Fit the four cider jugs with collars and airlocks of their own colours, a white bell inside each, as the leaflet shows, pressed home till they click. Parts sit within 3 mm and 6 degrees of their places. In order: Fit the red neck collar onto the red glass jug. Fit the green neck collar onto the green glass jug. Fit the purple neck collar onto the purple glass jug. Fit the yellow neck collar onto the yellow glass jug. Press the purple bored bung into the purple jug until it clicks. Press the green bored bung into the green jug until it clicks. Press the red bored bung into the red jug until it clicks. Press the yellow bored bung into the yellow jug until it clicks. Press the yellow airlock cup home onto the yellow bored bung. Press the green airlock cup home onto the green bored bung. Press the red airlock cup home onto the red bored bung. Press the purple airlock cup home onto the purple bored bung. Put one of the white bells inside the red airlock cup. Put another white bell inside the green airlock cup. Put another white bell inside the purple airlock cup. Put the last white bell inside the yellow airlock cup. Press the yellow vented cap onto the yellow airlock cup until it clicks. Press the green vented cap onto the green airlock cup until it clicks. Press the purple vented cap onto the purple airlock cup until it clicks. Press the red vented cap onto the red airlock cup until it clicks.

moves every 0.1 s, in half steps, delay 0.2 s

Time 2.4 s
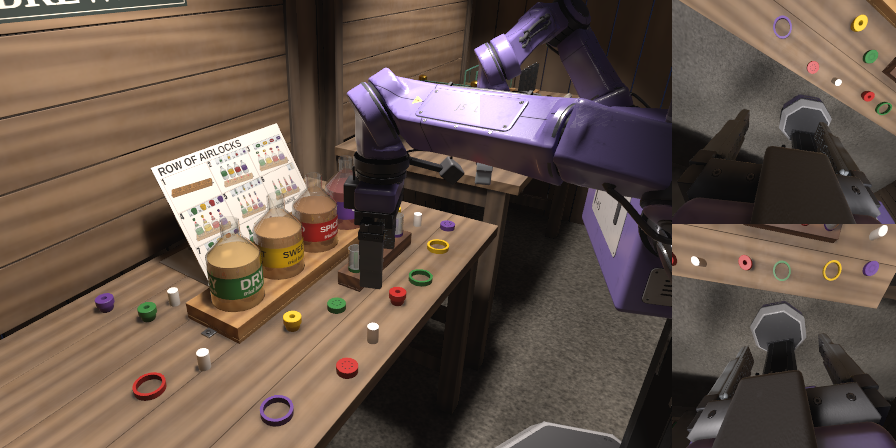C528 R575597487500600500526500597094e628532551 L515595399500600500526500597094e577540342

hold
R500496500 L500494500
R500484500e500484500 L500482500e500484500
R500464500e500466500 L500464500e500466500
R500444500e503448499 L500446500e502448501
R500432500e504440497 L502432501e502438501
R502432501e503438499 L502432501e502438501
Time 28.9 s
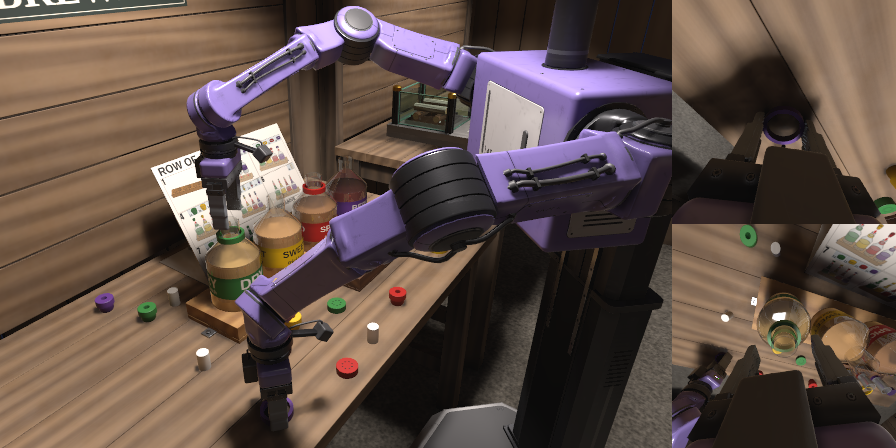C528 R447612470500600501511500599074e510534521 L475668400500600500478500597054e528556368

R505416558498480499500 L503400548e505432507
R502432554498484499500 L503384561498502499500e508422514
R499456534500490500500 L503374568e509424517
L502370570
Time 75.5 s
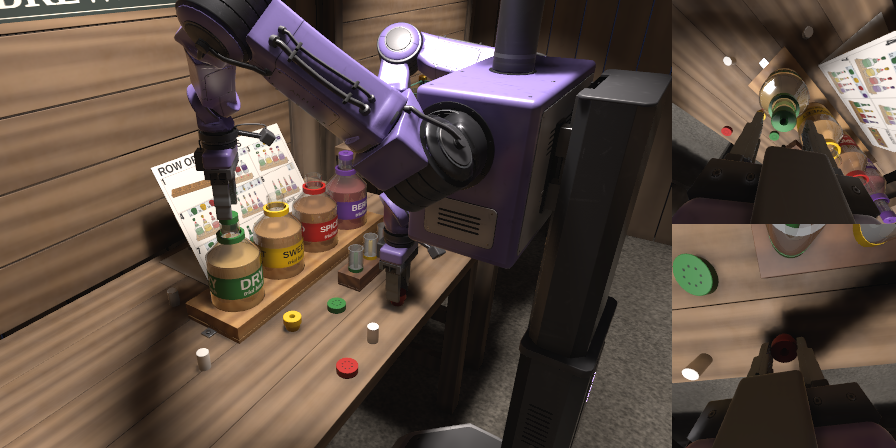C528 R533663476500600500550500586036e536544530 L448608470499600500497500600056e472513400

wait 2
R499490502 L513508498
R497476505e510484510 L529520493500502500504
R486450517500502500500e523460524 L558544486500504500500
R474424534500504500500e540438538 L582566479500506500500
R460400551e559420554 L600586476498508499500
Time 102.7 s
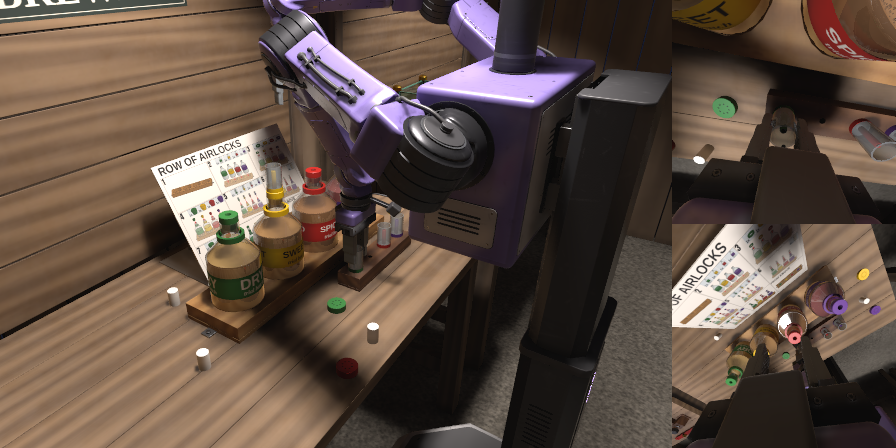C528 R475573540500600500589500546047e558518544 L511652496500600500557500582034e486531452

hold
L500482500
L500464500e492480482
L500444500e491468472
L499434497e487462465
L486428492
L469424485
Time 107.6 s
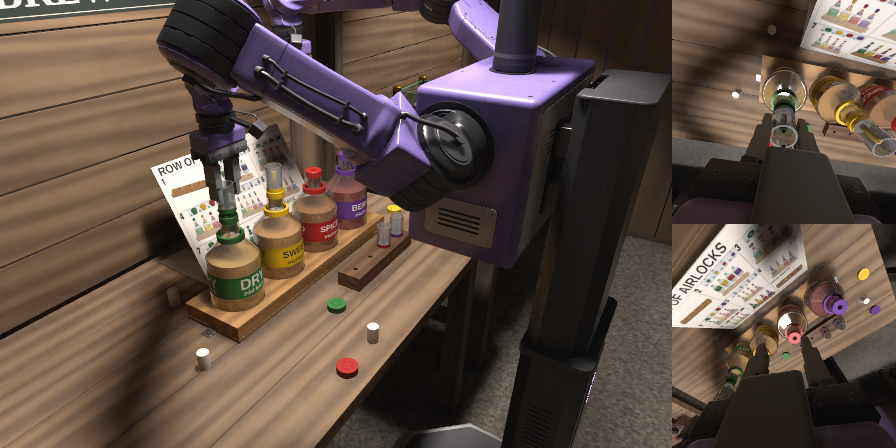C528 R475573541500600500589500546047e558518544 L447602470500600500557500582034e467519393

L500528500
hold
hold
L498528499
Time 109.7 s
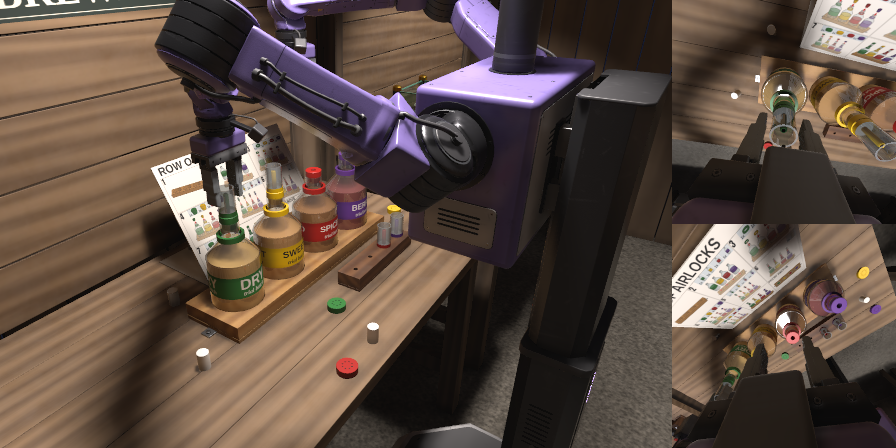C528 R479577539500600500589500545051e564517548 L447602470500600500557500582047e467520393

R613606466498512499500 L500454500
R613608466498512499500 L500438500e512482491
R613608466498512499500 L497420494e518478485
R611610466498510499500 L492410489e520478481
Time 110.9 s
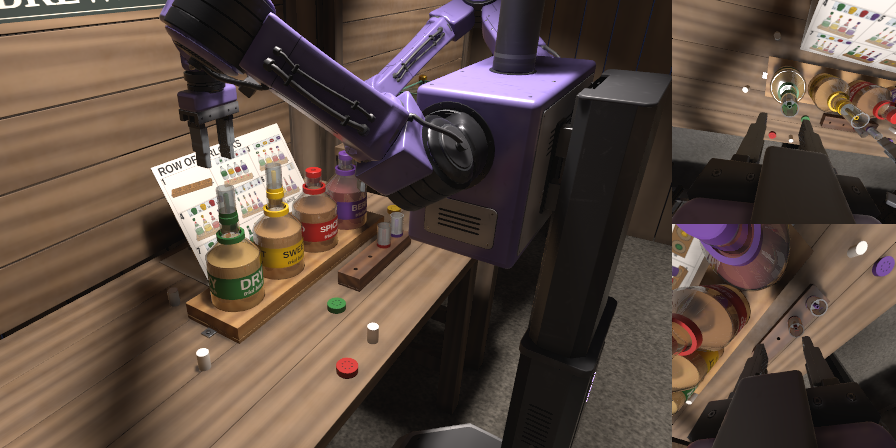C528 R525626526500600500596500528051e584525562 L446582468500600500557500582047e472514389

R513552493500502500500
R504530497
hold
hold
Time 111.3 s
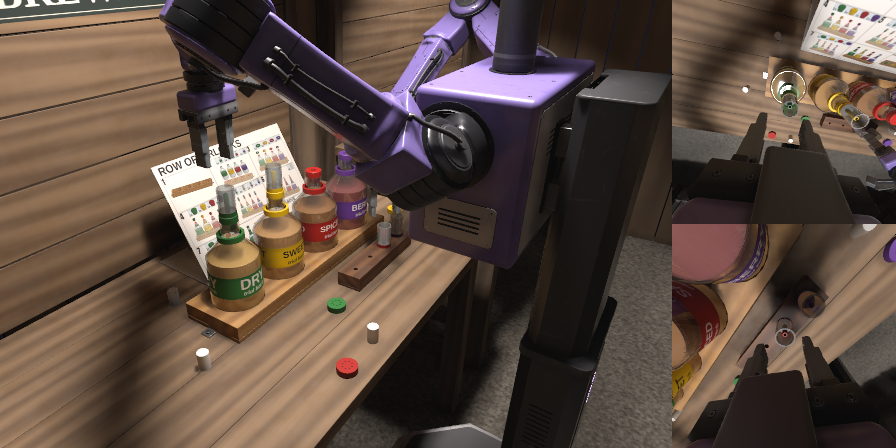C528 R530639524500600500596500526051e579529563 L445582468500600500556500583047e472514389

hold
R500500500
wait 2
R502512501
R502526501
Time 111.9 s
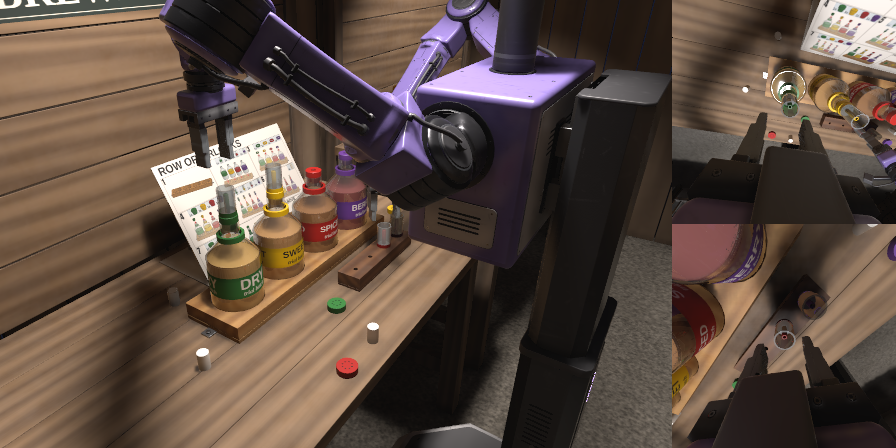C528 R530640524500600500597500526051e579529563 L446582468500600500556500583047e472514389

R502546501e477528503
R500560500e470538504
R500560500
R500552500
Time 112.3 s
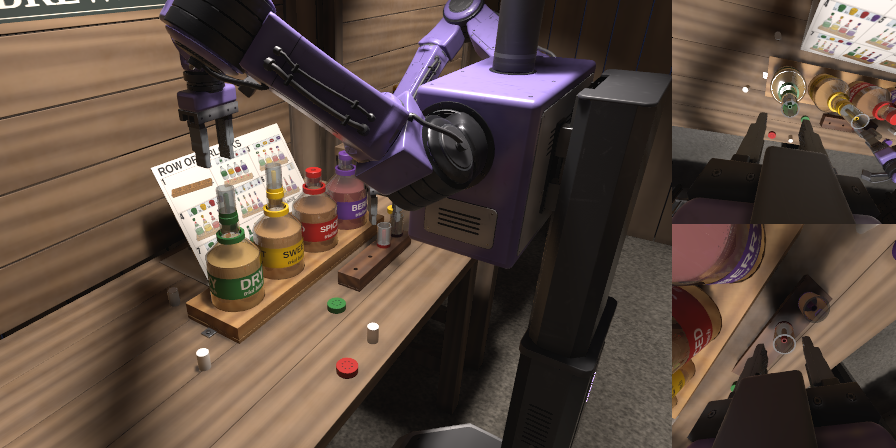C528 R530646524500600500597500526051e576532563 L446582468500600500556500583047e472514389

R500534500
hold
hold
hold
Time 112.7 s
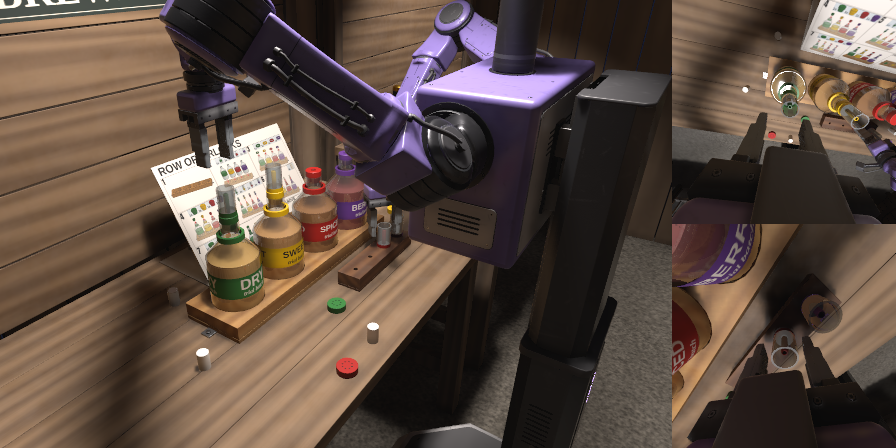C528 R530652524500600500597500526051e572536563 L446582468500600500556500583047e472514389

hold
R500500500500500500460
R500500500500500500460
R500498500500500500466
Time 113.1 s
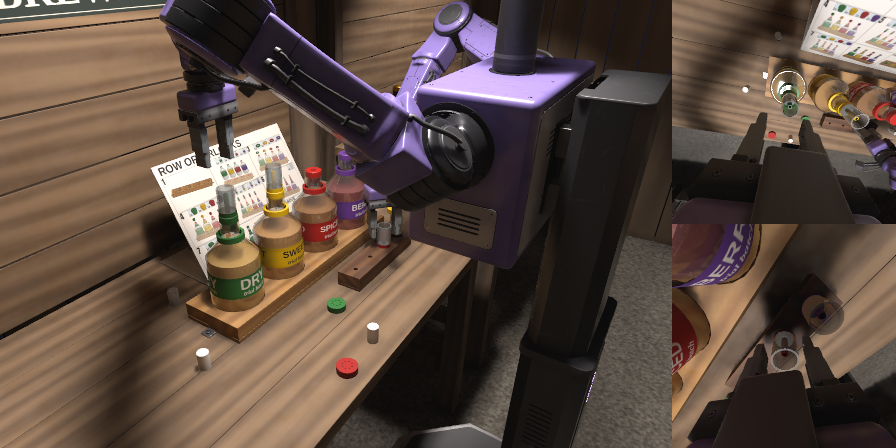C528 R530652524500600500597500526034e572536563 L446582468500600500556500583047e472514389

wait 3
R501482498
R500462500
R500442500e530464499
R497430501e537462500
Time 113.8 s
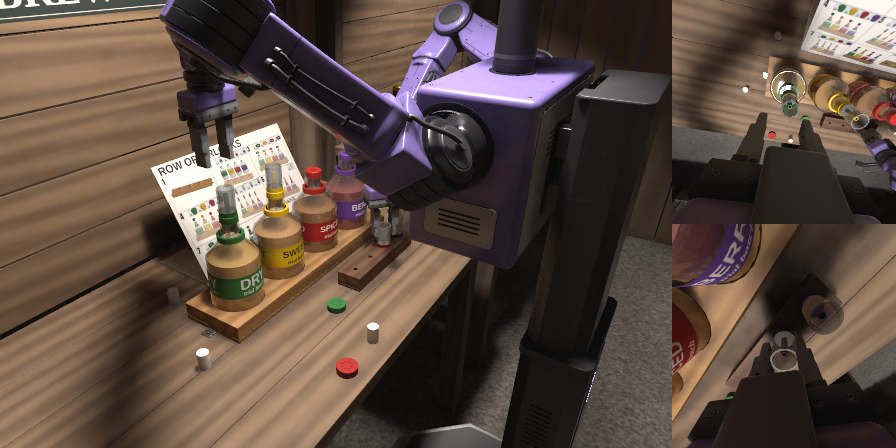C528 R530651524500600500597500526033e573535563 L446582468500600500556500583047e472514389

R488418500e539458496
R476404503e537454491
R460386503e534448484
R448368503e531446481
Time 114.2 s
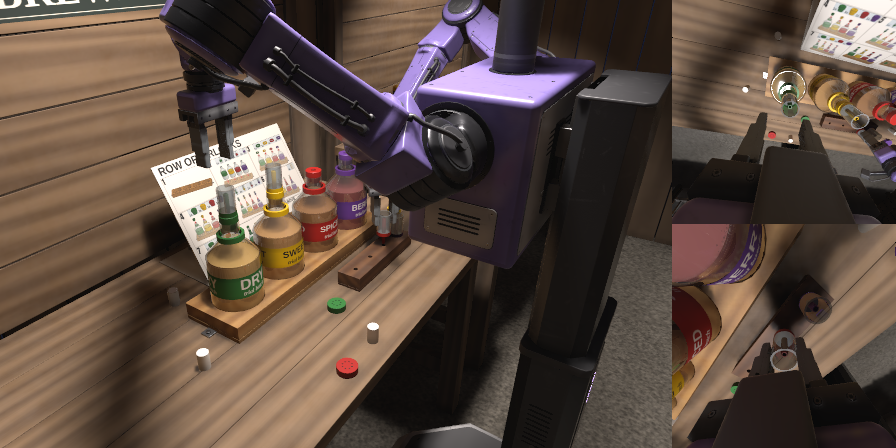C528 R529641524500600500597500526033e579529563 L446582468500600500556500583047e472514389

R441358504e526448478
R438352504e521448475
R435352505e514450471
R432352508e504452468
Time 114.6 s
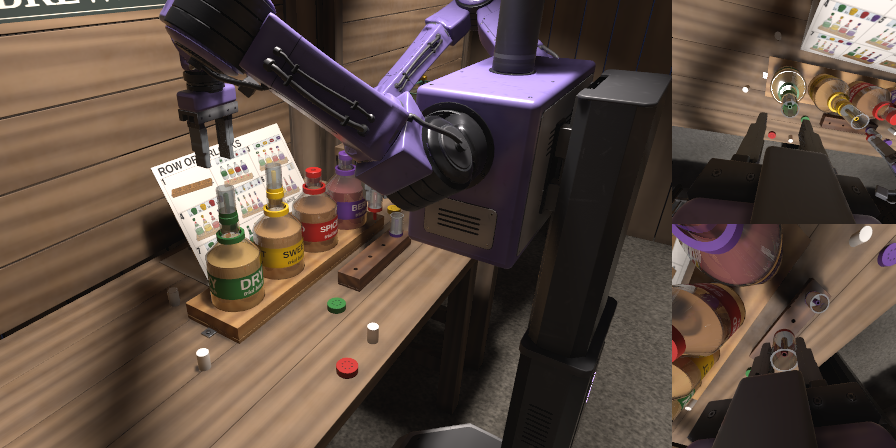C528 R520619525500600500597500526033e583521560 L446582468500600500556500583047e472514389

R425354507e492456466
R418360507e477462462
R408376506e458470461
R398400507e440482460
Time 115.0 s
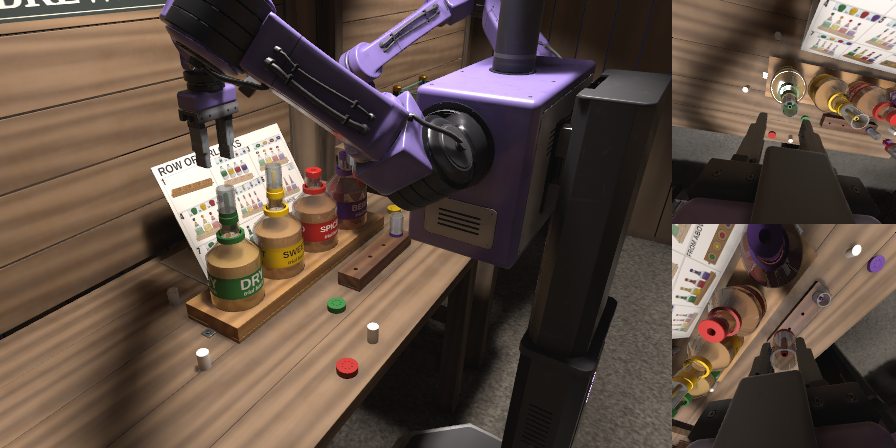C528 R511600526500600500597500526033e583514555 L446582468500600500556500583047e472514389

R391442506e420498462
R393484507e413514467 L500500500
R415518505
R441538504
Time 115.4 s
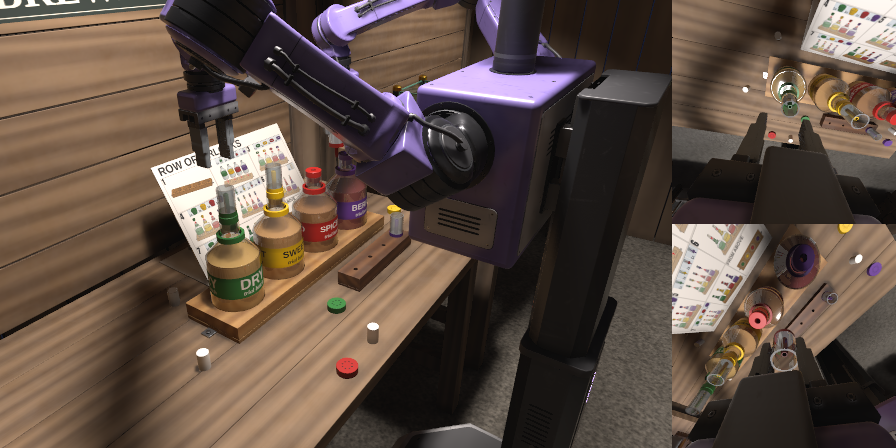C528 R497585527501600500597499526033e573512549 L446582468500600500556500583047e472514389

R469536503
R487526502
hold
hold
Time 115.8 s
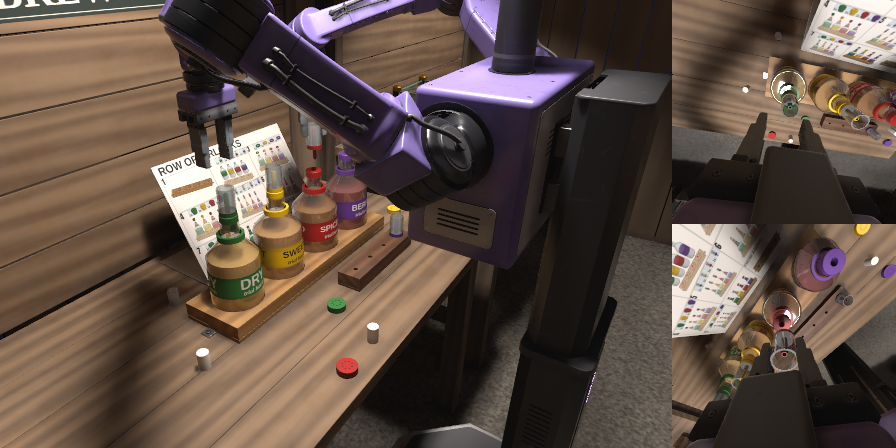C528 R487590527500600500597500526033e566515547 L446582468500600500556500583047e472514389

hold
R500502500
hold
hold
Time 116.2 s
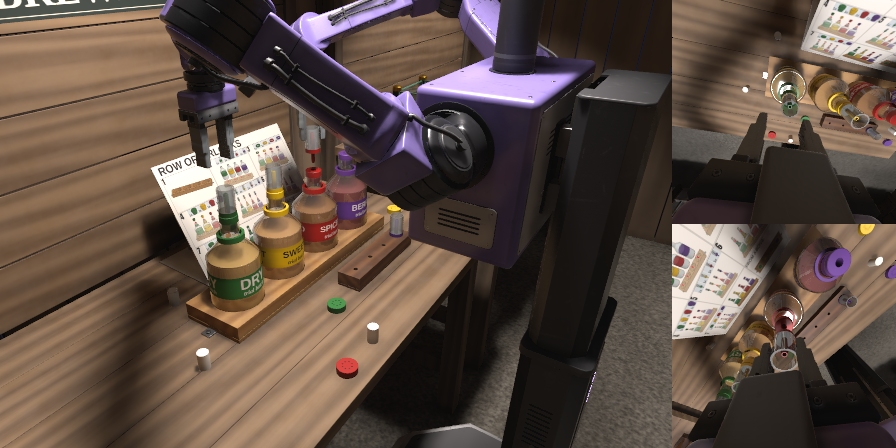C528 R487591527500600500597500526033e566515548 L446582468500600500556500583047e472514389

R502514501
R499526502
R499534502
R499532502
R499524502
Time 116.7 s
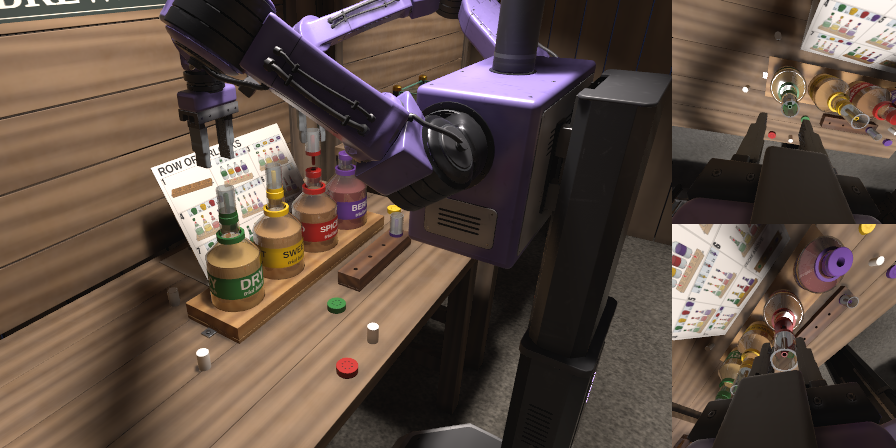C528 R487594528500600500597500526033e565516548 L446582468500600500556500583047e472514389

hold
hold
hold
hold
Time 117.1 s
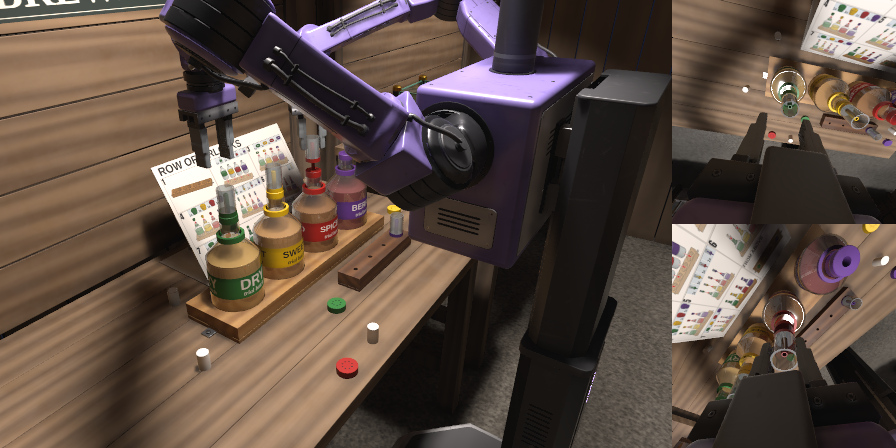C528 R487597528500600500597500526033e565517548 L446582468500600500556500583047e472514389

R500510500e499510506
R500522500
R500532500
R500536500
R501536498
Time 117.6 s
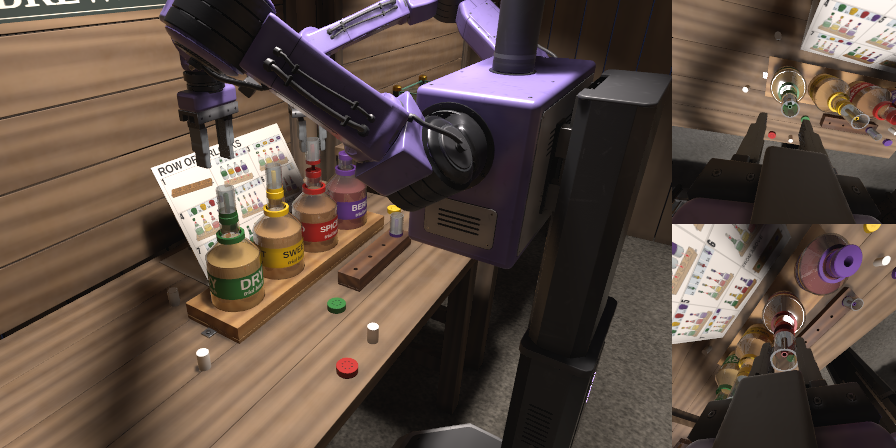C528 R487599528500600500597500526033e564519549 L446582468500600500556500583047e472514389

R501532498
R500528500
R502530501
hold
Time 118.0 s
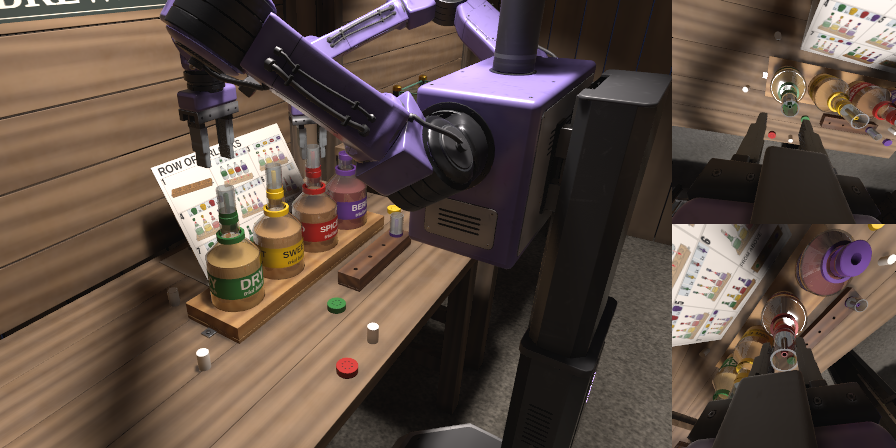C528 R487602528499600500597501526033e563520549 L446582467500600500556500583047e472514389

hold
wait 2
R500532500
R500534500
R500536500
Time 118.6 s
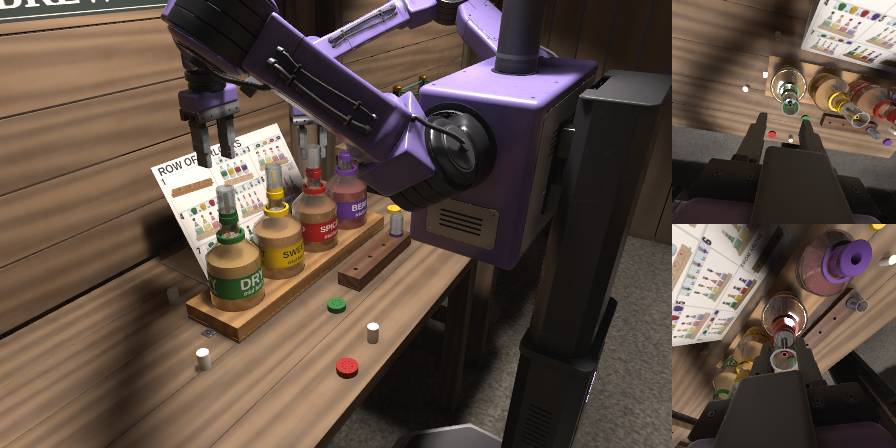C528 R487602528499600501597501526033e563520549 L446582467500600500556500583047e472514389

R500538500
hold
hold
hold
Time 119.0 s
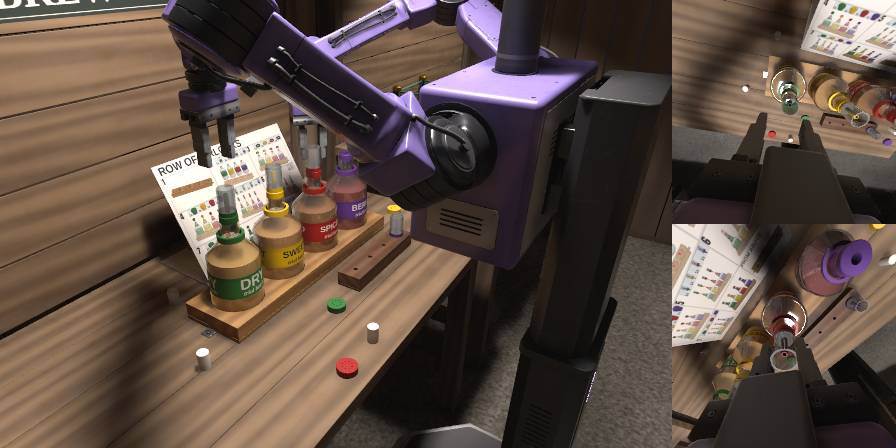C528 R487602528499600500597501526033e563520549 L446582467500600500556500583047e472514389

R500522500
R500508500e502504505
R500502500
R500498500
hold
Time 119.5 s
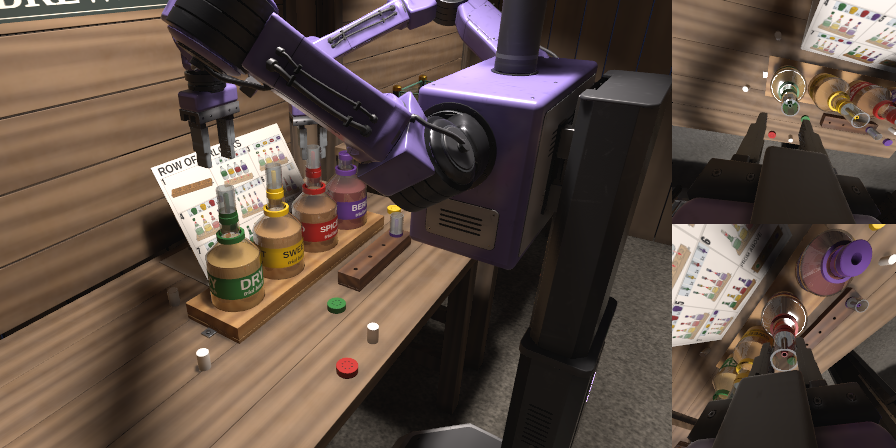C528 R487602528500600500597500526033e563520549 L446582467500600500556500583047e472514389

R500496500
hold
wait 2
R500496500500500500513
hold
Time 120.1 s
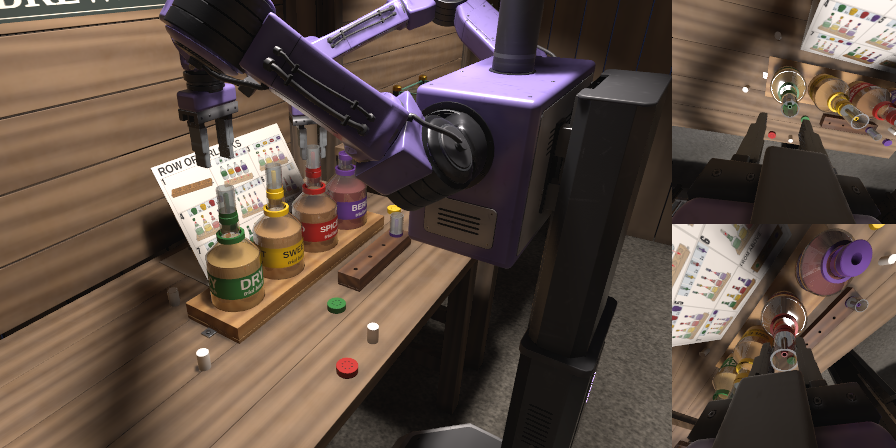C528 R487602528500600500597500526033e564520549 L446582468500600500556500583047e472514389

hold
R500502500
R500492500
R500476500
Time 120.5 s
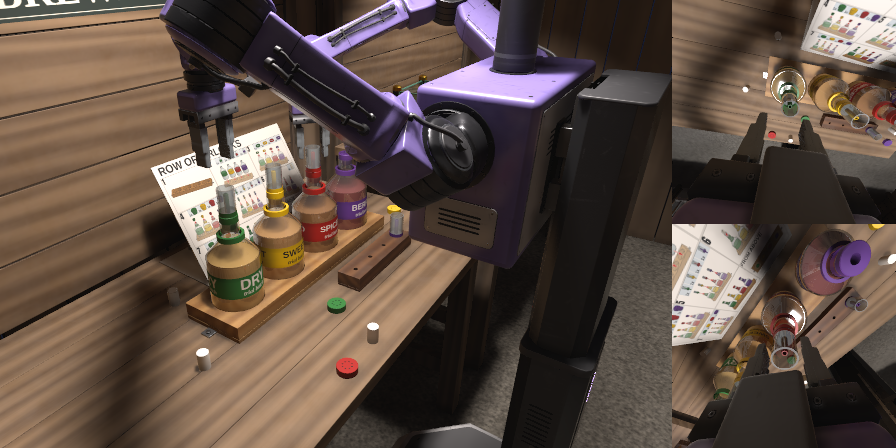C528 R487602528500600500597500526046e564520549 L446582468500600500556500583047e472514389

R503450499
R506428501e522476494
R526420507500498500504e540470502
R557424518e567470515
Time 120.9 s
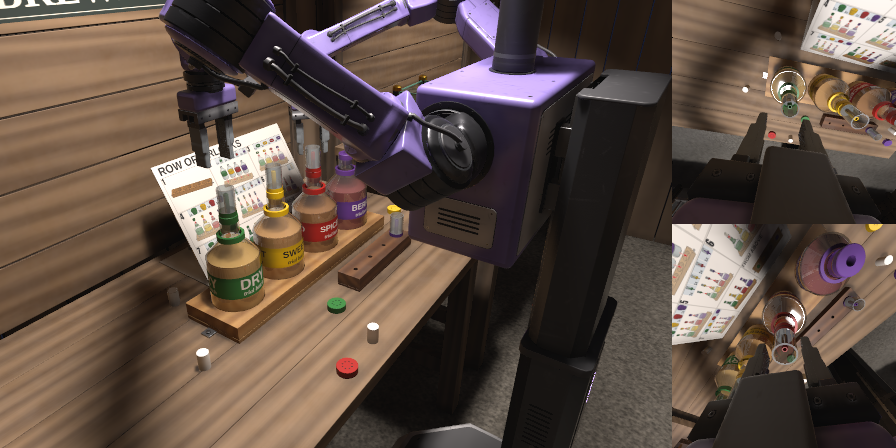C528 R487596528500600500597500526046e565517549 L446582468500600500556500583047e472514389

R587450528e592474528
R612482533e607486539
R622524531e607504546
R622560527e601520549
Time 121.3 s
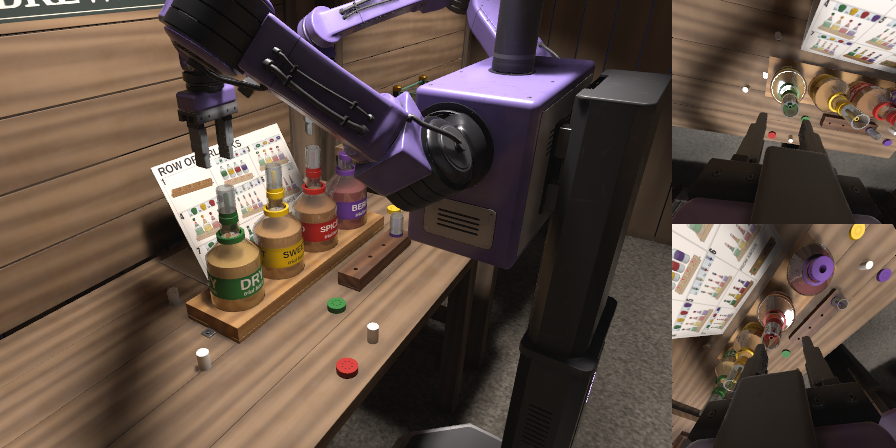C528 R497587531499600500596501527050e576513552 L446582468500600500556500583047e472514389

R616592521e587536549
R608612516499498497500e573544545
R600622510e560550540
R595628507e550554537
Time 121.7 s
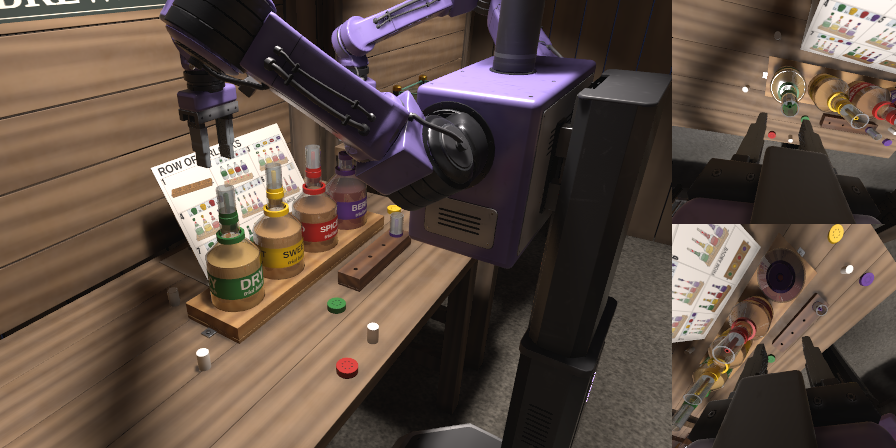C528 R514598535499600500596501527050e591517559 L446582468500600500556500583047e472514389

R589632504e542556535
R587634505500498500500e536562534
R580632504e529560530
R574630502e521560528
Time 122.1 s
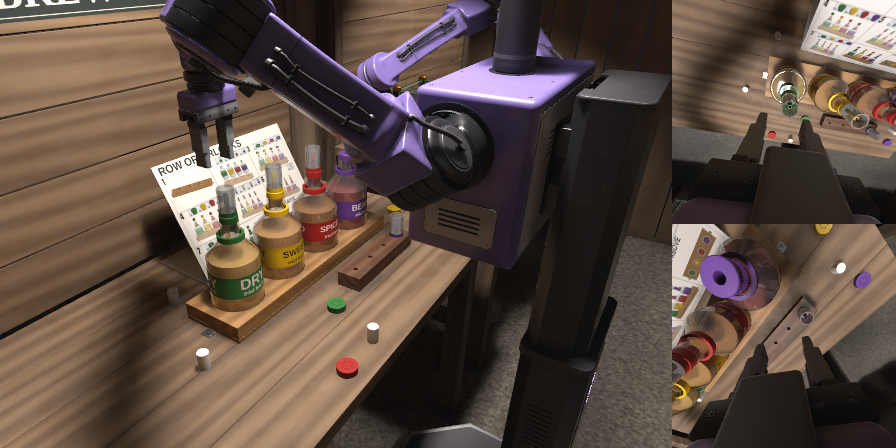C528 R528617537500600500596500527050e598525565 L446582468500600500556500583047e472514389

R561616502e511554522
R546594500e500544516
R527566501e494530510
R513538501e494518506
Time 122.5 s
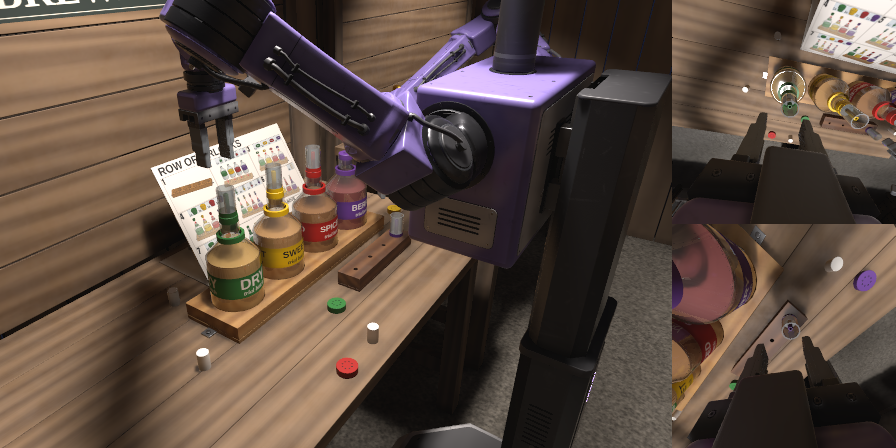C528 R537635537500600500596500528050e600534568 L446582468500600500556500583047e472514389

R504520500
hold
hold
hold
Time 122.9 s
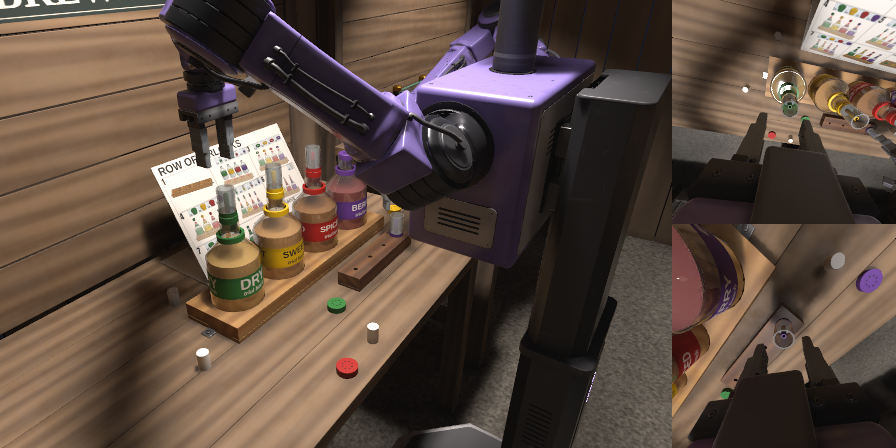C528 R539640537500600500596500528050e599536569 L446582468500600500556500583047e472514389

hold
R500512500
R499526502
R499548502
R499562502
R500562500e469530506
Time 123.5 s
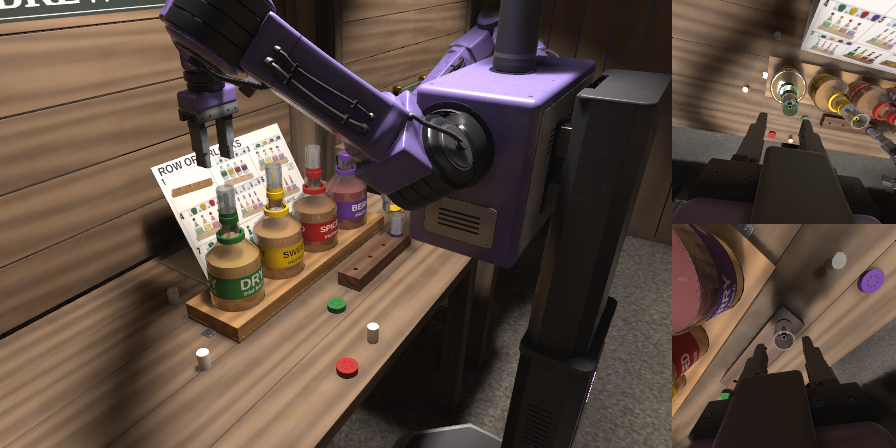C528 R539643537500600500596500528050e598537569 L446582468500600500556500583047e472514389

R500552500500498500500
R500532500
R500518500
hold
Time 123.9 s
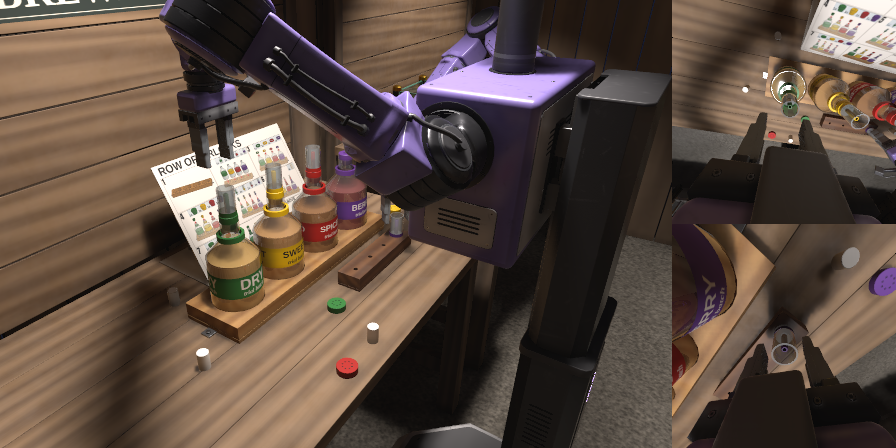C528 R539651537500600500596500528050e593541570 L446582468500600500556500583047e472514389

hold
hold
R502500501500500500460
R502498501500500500460
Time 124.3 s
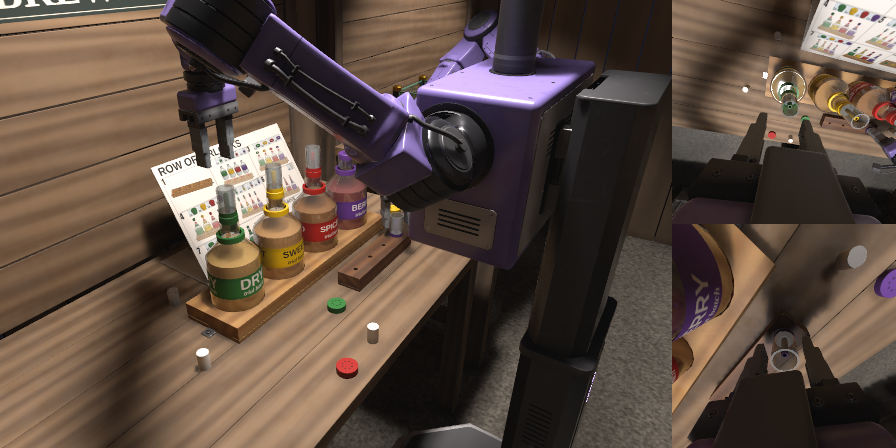C528 R539652537500600500596500529050e592542570 L446582468500600500556500583047e472514389

R500498500500500500464
R500498500
hold
hold
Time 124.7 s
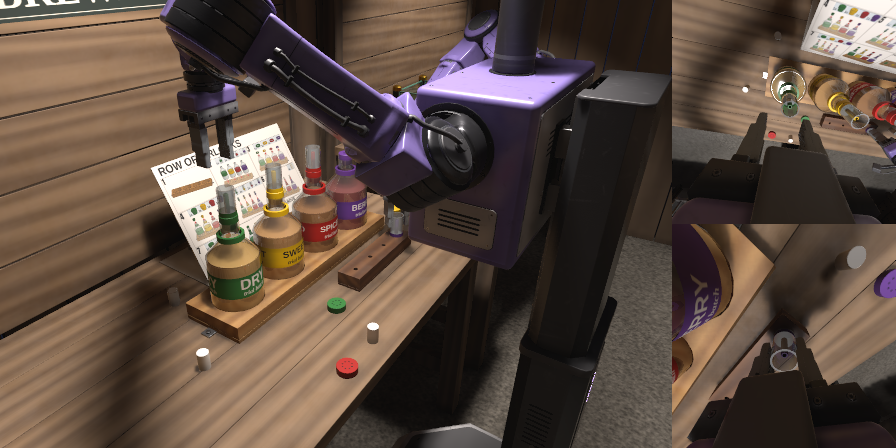C528 R539652537500600500596500529033e593541570 L446582468500600500556500583047e472514389

R501480498 L486512504500504500500
R501462498 L473526508500508500500
R500442500 L447552516500518500500
R497432501e535470494 L428576522500528500500
R493418505e539466492 L412596527500538500500
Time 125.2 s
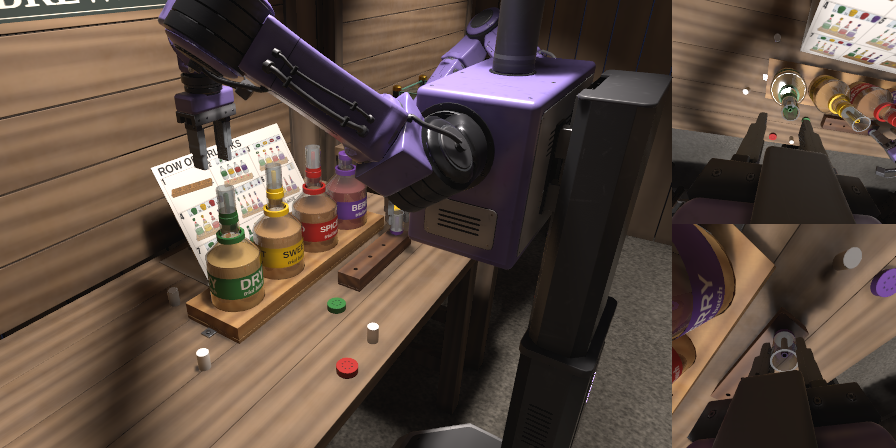C528 R539647537500600500596500529033e595539570 L441586469500600500560500580047e471516391

R483406511e540464490 L404606529500542500500
R474384518500502500500e541456484 L402612528499544502500
R467368523e540452481 L404614529501544503500
R465354526e538450477 L408618526501544503500
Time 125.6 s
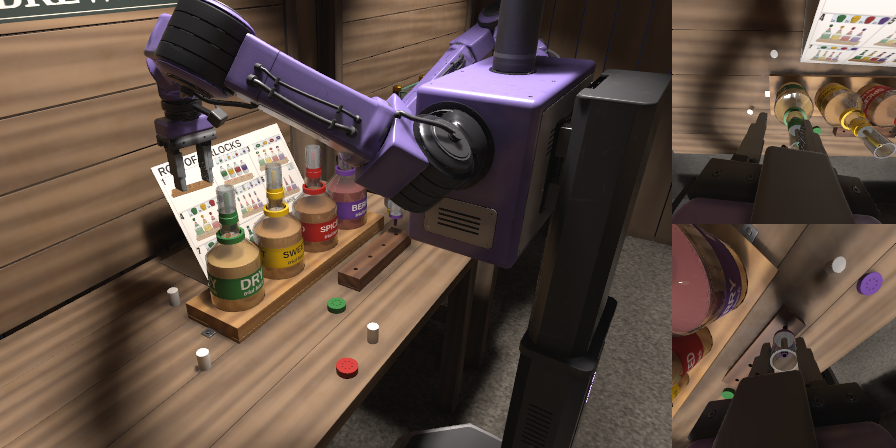C528 R537635539500600500596500529033e601534568 L429599473501600500574500568047e464525399

R462348527e530450475 L413622525502544501500
R459348528e517450473 L422630521502544501500
R456348530e507448472 L431636517502544501500
R448350533501502498500e493446471 L451642509501546503500
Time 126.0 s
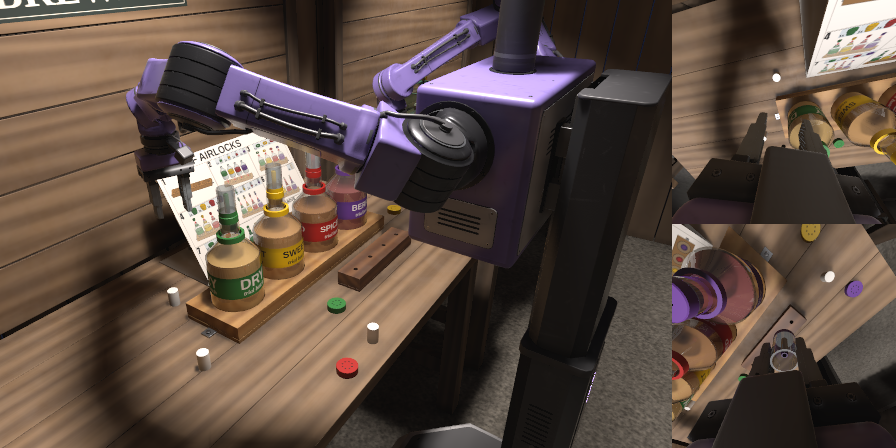C528 R532613543499600500596501528033e607527565 L416616477501600500587500550047e459539409

R441356536e477448471 L469646503501544503500
R428376540 L485644498501544503500
R416402545500502500500 L495636497502540501500
R406446546 L497612496500530500500
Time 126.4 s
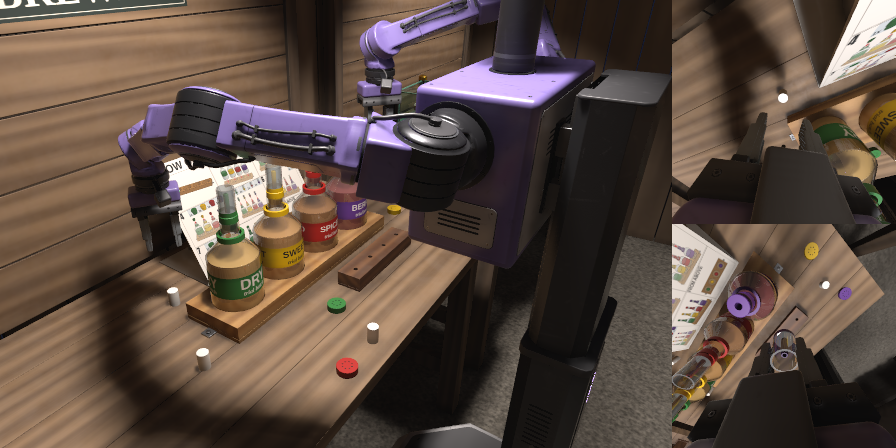C528 R524592548500600500596500527033e605519561 L410637478500600500596500529047e458553416

R404486545 L500584500
R423520535e425510499 L500552500
R450538525
R474536513
